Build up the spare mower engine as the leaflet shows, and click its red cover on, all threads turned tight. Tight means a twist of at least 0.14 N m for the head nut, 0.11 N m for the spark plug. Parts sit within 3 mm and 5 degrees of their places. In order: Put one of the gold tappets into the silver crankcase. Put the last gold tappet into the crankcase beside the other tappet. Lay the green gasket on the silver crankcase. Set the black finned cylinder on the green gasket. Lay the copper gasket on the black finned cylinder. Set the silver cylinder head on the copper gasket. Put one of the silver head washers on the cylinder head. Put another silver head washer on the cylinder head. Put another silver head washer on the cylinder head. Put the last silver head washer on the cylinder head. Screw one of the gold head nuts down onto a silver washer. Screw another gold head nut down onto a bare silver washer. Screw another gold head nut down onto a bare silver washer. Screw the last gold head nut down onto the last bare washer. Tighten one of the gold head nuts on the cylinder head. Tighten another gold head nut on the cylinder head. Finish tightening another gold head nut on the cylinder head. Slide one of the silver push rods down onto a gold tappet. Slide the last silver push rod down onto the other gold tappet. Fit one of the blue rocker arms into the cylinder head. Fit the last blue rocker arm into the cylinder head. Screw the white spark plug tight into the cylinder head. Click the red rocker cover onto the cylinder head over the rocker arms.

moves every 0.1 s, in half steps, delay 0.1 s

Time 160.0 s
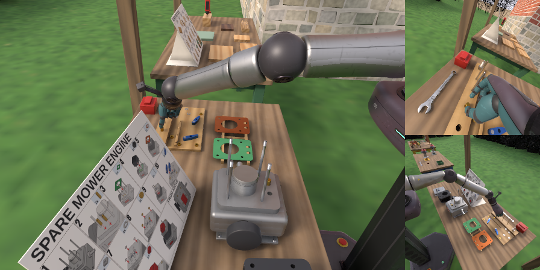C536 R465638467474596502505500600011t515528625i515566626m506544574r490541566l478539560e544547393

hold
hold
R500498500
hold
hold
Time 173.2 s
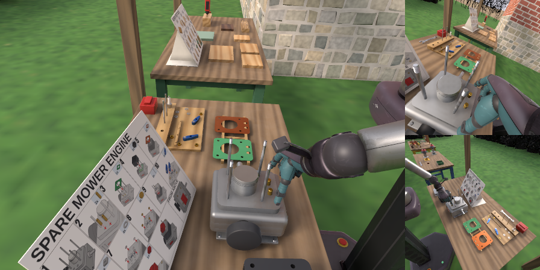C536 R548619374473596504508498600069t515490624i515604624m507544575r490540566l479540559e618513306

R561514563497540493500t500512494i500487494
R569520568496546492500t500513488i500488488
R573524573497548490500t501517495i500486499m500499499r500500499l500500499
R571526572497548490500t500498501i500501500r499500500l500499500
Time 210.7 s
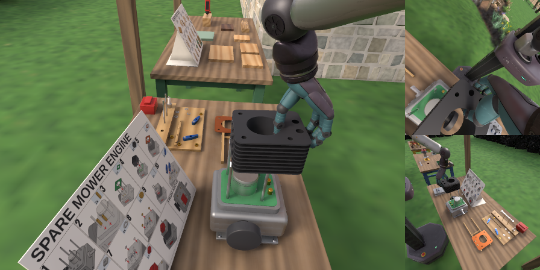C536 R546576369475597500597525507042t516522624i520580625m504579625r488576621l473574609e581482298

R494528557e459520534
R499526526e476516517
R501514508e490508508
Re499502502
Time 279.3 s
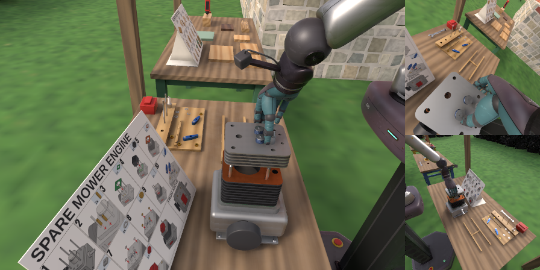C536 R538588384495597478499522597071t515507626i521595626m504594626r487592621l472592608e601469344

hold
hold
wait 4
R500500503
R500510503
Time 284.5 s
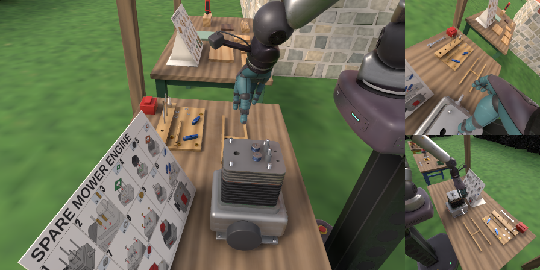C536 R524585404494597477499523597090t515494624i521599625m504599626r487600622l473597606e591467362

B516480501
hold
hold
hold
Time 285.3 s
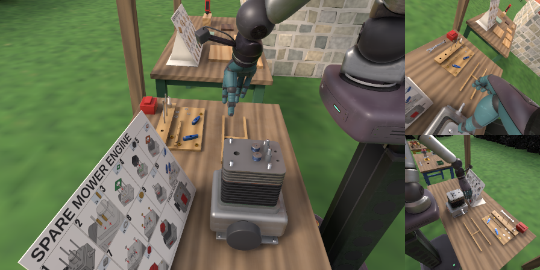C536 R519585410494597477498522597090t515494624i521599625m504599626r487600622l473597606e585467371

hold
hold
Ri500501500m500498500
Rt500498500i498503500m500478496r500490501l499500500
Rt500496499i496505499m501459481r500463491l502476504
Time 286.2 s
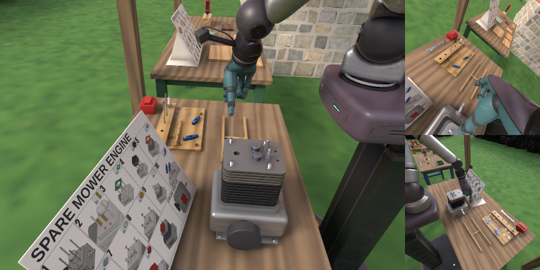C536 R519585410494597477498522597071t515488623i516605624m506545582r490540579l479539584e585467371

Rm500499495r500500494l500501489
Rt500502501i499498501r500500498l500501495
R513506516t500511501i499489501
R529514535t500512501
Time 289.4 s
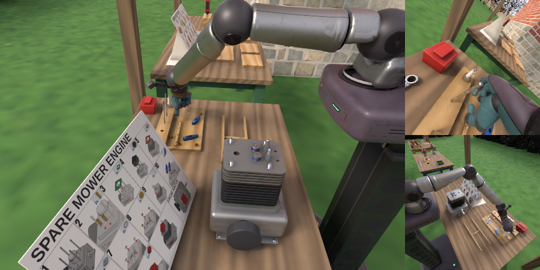C536 R477648500501600500502500600010t517529606i518565608m506544574r490540566l478539559e519536419

hold
R502502501
hold
hold
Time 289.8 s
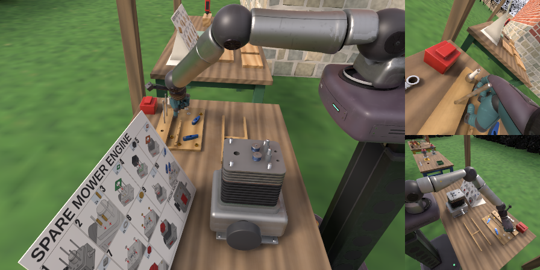C536 R476649500500600500502500600010t517529606i518565608m506544574r490540566l478539559e519539420

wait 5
R501498498
hold
hold
R502510497
R502520497
R502524497
R501520498
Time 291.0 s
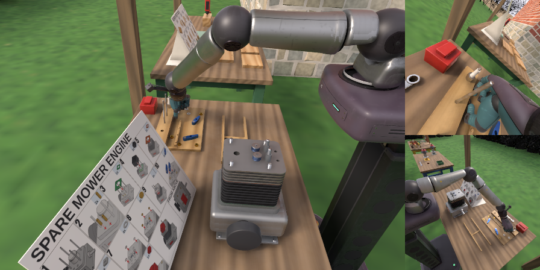C536 R476651500500600500502500600010t517529606i518565608m506544574r490540566l478539559e519540420

hold
hold
Ri499500500
hold
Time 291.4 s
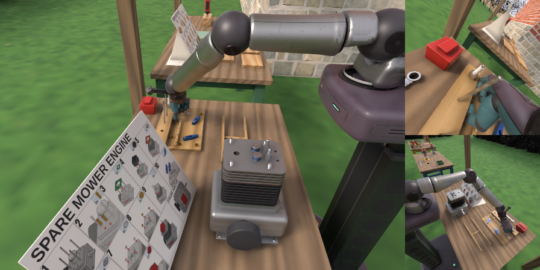C536 R476653499500600500502500600010t517529606i518565607m506544574r490540566l478539559e519542420

hold
Rt500505500i500496500
hold
Ri500496501
Ri500496501
Ri500496500
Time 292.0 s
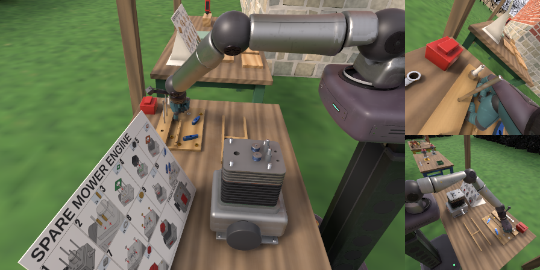C536 R476653499500600500502500600004t518533606i518562607m506544574r490540566l478539559e519542420

Rt500497500i501495500
Rt500496500i501495500
Rt500500499i500499499m500500499
Rt500505498i500498498m500500497r500501498l501501498
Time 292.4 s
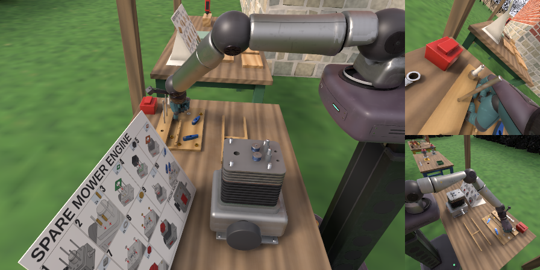C536 R476653500500600500502500600003t517532606i519557607m506544574r490540566l478539559e519542420

Rt501508497i501496497r500500497
R502498501i501495498m500500497l501501497
R502492501t501506498m500500497r500500497
R502486501m500500497r500500497l500500498
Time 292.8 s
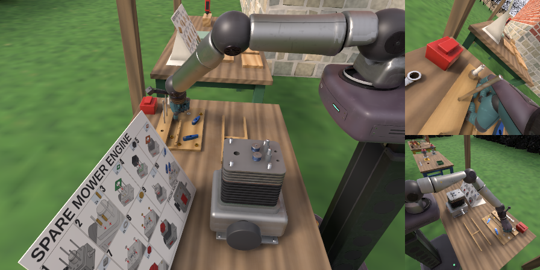C536 R476653499500600500502500600002t518533606i519558607m506544571r490540564l479540557e519542420

R502480501m500500497r500500497l500500498
R503474500
R503466500t500506497m500500497r500501497l500501498
R500466500
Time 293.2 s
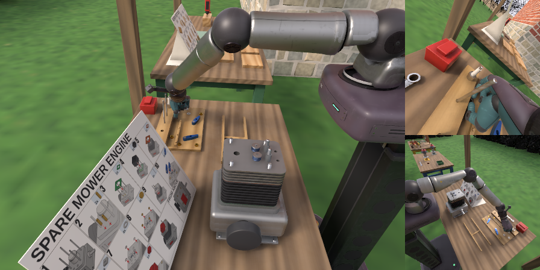C536 R476651499500600500502500600002t518533607i519558607m506544568r490540560l479540554e519540420

R500474500m500500497r500501497l500501498
hold
Rm500501498r500501498l500501498
hold
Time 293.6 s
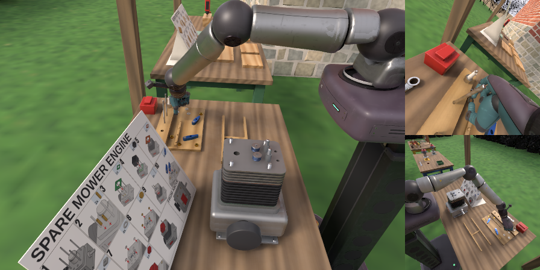C536 R476647499500600500502500600002t517533607i519558607m506544565r490541557l478541552e519536419

hold
R504470498m500501499r499502499
R507440490
R515410469
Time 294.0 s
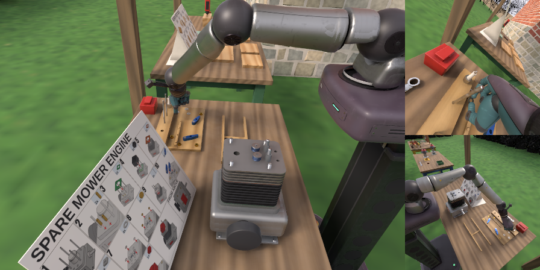C536 R476645499500600500502500600003t517533607i519558607m506545563r490543556l478542551e519536419

R527402441
R540412411
R548430390500502500500
R555444377
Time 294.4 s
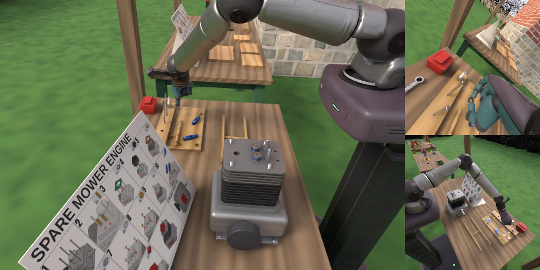C536 R479632492500600500502500600003t517533607i519558607m506546563r490543556l478542551e521522410

R555450373
R558452372498502499500
R558452372
R558454372498502499500
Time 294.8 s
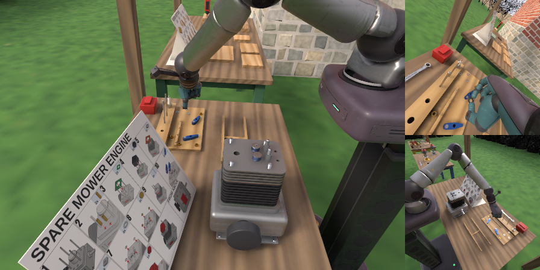C536 R488622469499600500503500600003t517533607i519558607m506546563r490543556l478542551e527510392

R556454371
R557454374501502498500
R556454371
R557454374498504499500
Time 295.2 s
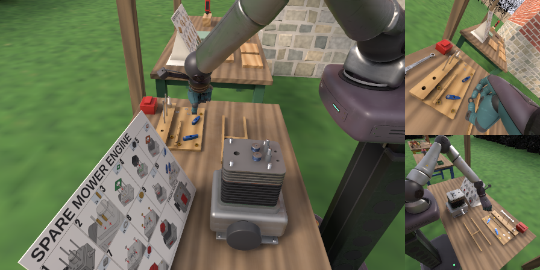C536 R497615448500600500504500600003t517533607i519558607m506546563r490543556l478542551e539502375

R558454372
R557454374e603452433
R557454374500502500500e609456439
R555452373
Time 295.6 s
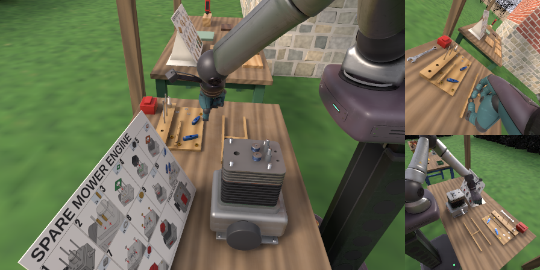C536 R506607428499600500505500600003t517533607i519558607m506546563r490543556l478542551e554495361

R557452374
R557454374
R556456375498502499500
R552462385
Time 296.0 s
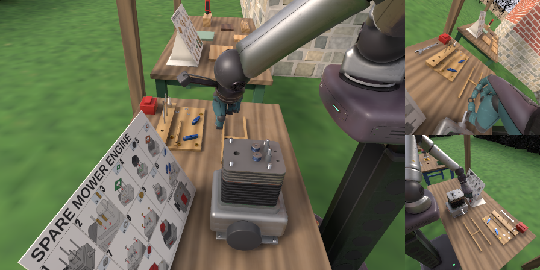C536 R514601410499600500506500600003t517533607i519558607m506546563r490543556l478542551e573488353

R546474400
R533494433
R518510464
R506514487
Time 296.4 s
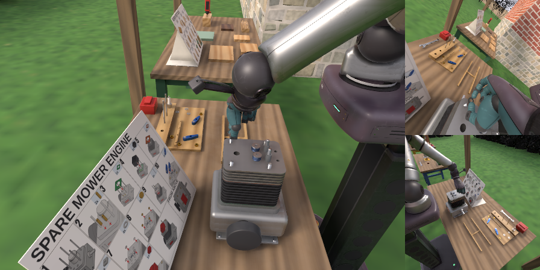C536 R521596392499600500507500600003t517533607i519558607m506546563r490543556l478542551e586485350

hold
R502504501
hold
hold
hold
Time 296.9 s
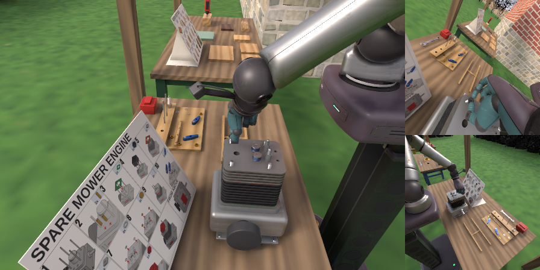C536 R522598391500600500507500600003t517533607i519558607m506546563r490543556l478542551e586486349

hold
hold
R502500504
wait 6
R500500503
R501502506
hold
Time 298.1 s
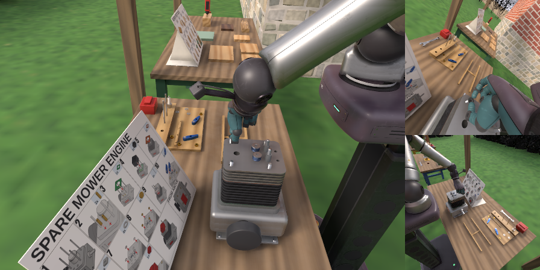C536 R522598391500600500506500600003t517533607i519558607m506546563r490543556l478542551e586486349

hold
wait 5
R502504501
R502508501
R502512501
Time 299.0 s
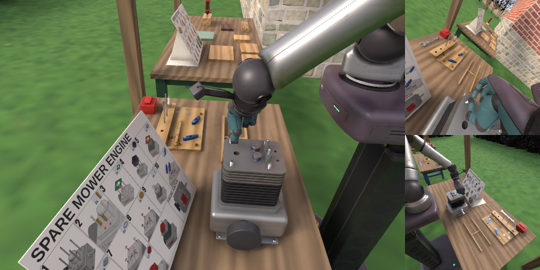C536 R522599391500600500506500600003t517533607i519558607m506546563r490543556l478542551e585486349

R500514503
R500514503
R500512503
R502508501
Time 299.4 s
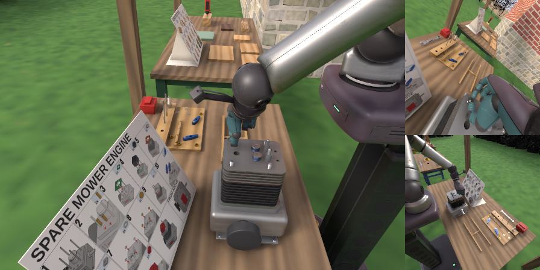C536 R521601391500600500506500600003t517533607i519558607m506546563r490543556l478542551e584488348

hold
Ri500496499
R503500502t500503497i500498499
Rt500502498i500498499m500499502r500499502l501499501
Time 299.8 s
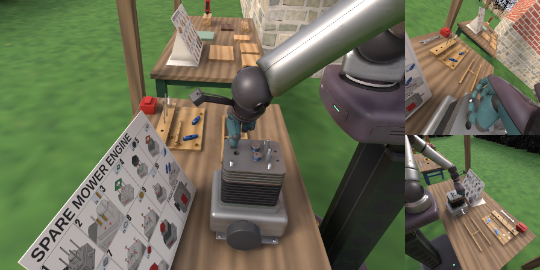C536 R521602391500600500507500600003t517533607i518558608m506546563r490543556l478542551e584488348

Rm500499503l501499502
Rt500501499i500499499m500500501r500500501l500500501
Rt500500501i500499500m500501498r500501499l500501499
Rt500497500i500502500m500500498
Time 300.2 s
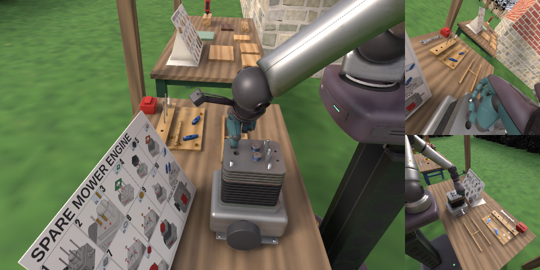C536 R522602391500600500506500600003t517534606i518559608m506545565r490542558l478541552e584488348

Rt500495500i499504500m500500499l500500499
Rt500496500i499506500m500499502r500499501l500499501
Rm500499506r500498503l500498503
Rm500498507r500499503l501498505
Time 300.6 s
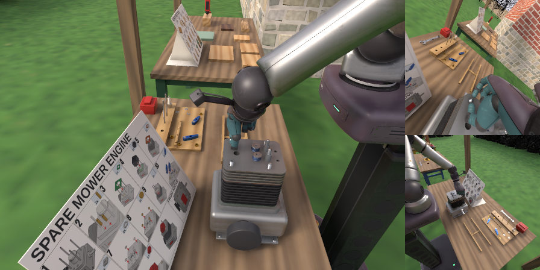C536 R522602391500600500506500600009t517530606i518562608m506545563r490543557l478542551e584488348

Rm500499507r500499506l501499503
R502494501m500500505r500499505l501498503
R502486501m500501504r500500504l501499503
R502472501m500500502r500500502
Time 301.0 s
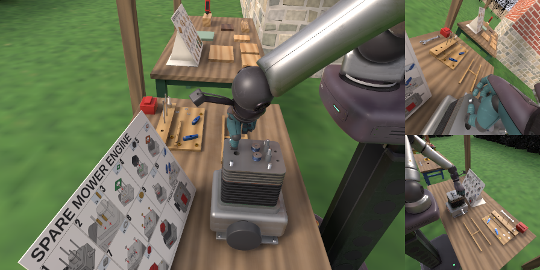C536 R522602391500600500506500600009t517529606i517565608m506543572r490541562l478540556e584488348

R500462503r500500502
R502462504m500500501l500500502
hold
R503486502
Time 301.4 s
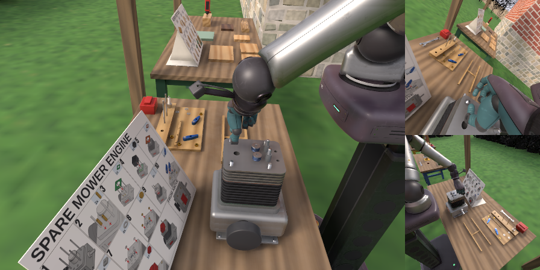C536 R521597391500600499507501600009t517529606i517565608m506543574r490541565l479539558e586485350

R502494501
hold
hold
R490492528
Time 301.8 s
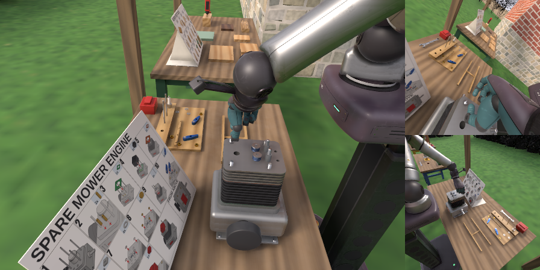C536 R522596391500600500506500600009t517529606i517565608m506543574r490541566l478539560e587484350

R481486555
R467486592
R459490618500500500500
R453496633
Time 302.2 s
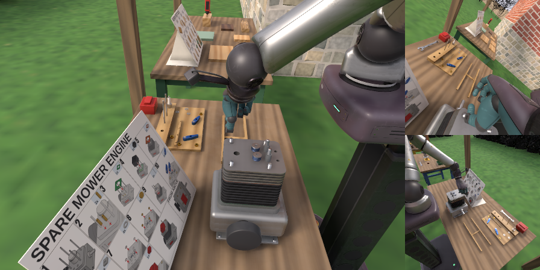C536 R518594400500600499506501600009t517529606i517565608m506543574r490541566l478539560e583483352

R451498639
R450500641502498501500
R450500641
R450500641
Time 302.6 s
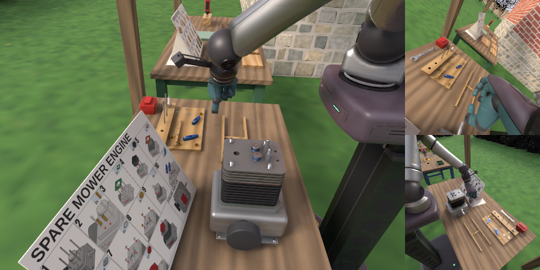C536 R510594422500600500506500600009t517529606i517565608m506543574r490541566l478539560e570484359

R450500641502498501500
R450500641
R450500641
R450500641500498500500
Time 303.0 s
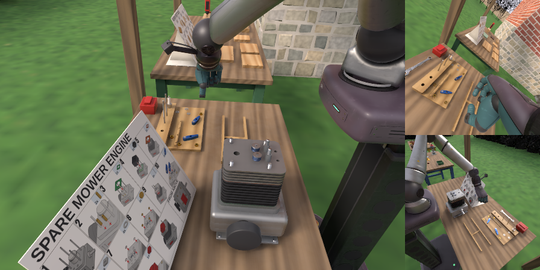C536 R501594444500600500505500600009t517529606i517565608m506543574r490541566l478539560e555486369

R449498642
R449498642
R450498641500498503500
R450500641
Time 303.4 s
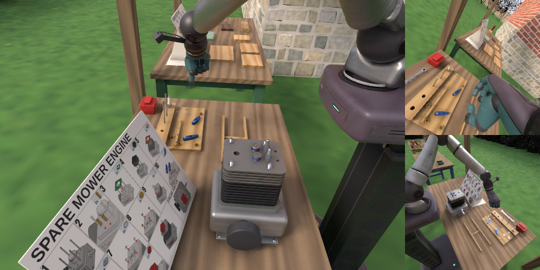C536 R493594467501600500504500600009t517529606i517565608m506543574r490541566l478539560e543489384

R450500641502498501500
R450500641502498501500
R451502639
R453518633
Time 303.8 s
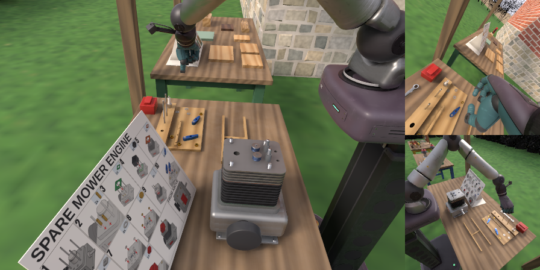C536 R484594489501600500503500600009t517529606i517565608m506543574r490541566l478539560e534494401

R458540622
R470578591
R481610558
R492634526
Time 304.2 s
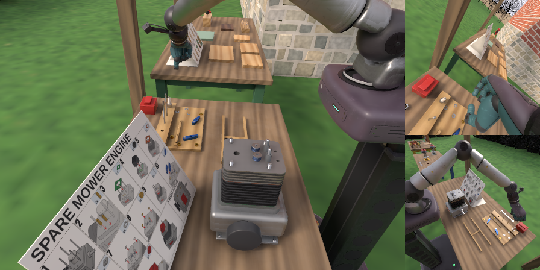C536 R477602507501600500503500600010t517529606i517565608m506543574r490541566l478539560e528503418

R497644508
R500646500
R503646500500498500500
R506640499
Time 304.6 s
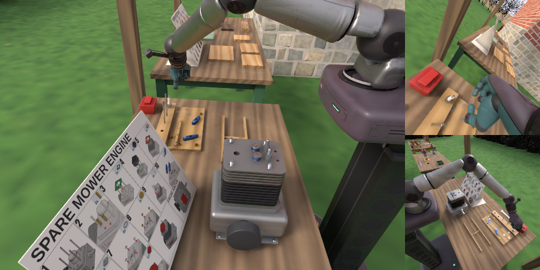C536 R476625509500600500503500600010t517529606i517565608m506543574r490541566l478539560e522520423

R503632500
R504608498
R501580498
R503546500
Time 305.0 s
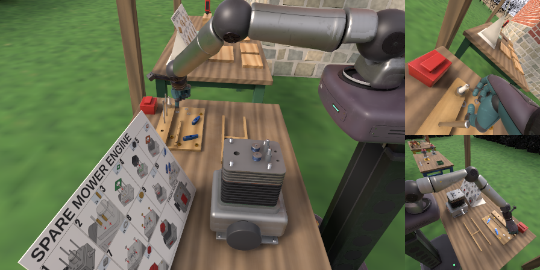C536 R476645509501600500502500600010t517529606i517565608m506543574r490541566l478539560e520537426

hold
hold
hold
hold
hold
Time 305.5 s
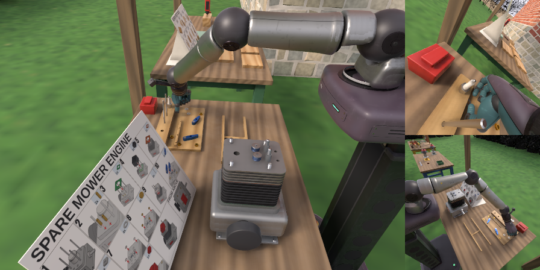C536 R476650509500600500502500600010t517529606i517565608m506543574r490541566l478539560e520542427

hold
R501498498
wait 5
R504510498499498502500
R504520498
R506524499
R503520500
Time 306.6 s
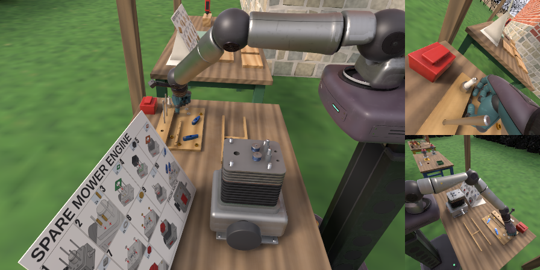C536 R477651509500600500501500600010t517529606i517565608m506543574r490541566l478539560e520542427

R503512500502498501500
hold
R501502498
Ri500501500
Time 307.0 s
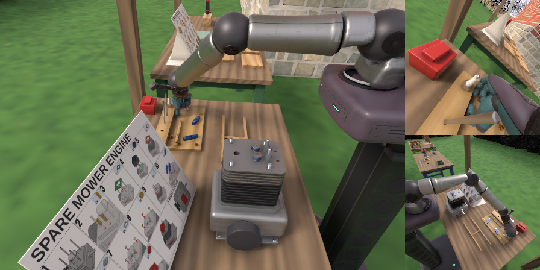C536 R477653509500600500500500600009t517529606i518565607m506543574r490541566l478539560e520544427

hold
hold
Rt500505500i500496501
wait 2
Ri501495500
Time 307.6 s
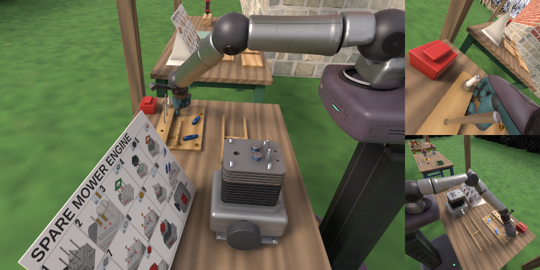C536 R477653509499600501500499600004t517533606i518562608m506543574r490541566l478539560e520544427

Ri501495500
Rt501497500i501495500
Rt501499499i500500499
Rt501502498i500499498m500500498r500500499l500501499
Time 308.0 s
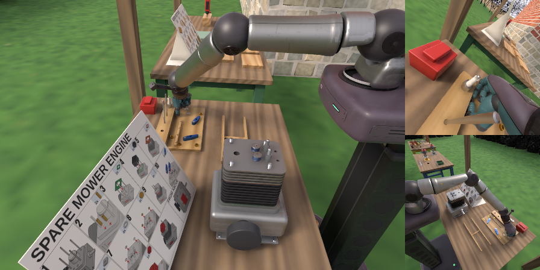C536 R477653509499600501500499600003t517533606i519558608m506543574r490541566l478539560e520544427

Rt500507498i500495498m500500497r500500497l501500497
Ri501494498m500500497l501501497
R503498500t500506498m500500497r500500497
R503494500m500500497r500500497l501501498
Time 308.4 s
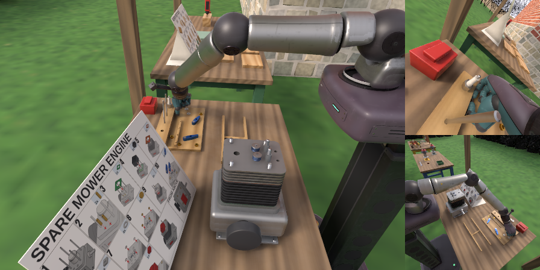C536 R477653509499600501500499600002t518534606i518558607m506544571r490541563l479539557e520544427

R503488500m500500497l500500498
R503480500t501506497m500500497r500500497l500500498
R503472500
R502464501m500500497r500501497l500501498
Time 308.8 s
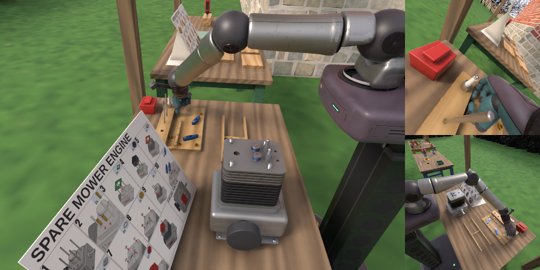C536 R477652509500600500500500600002t518533607i519558608m506544568r490541560l479540554e520543426

R500464500
Rm500500497r500501498l500501498
hold
Rm500501498r500501498l500501498
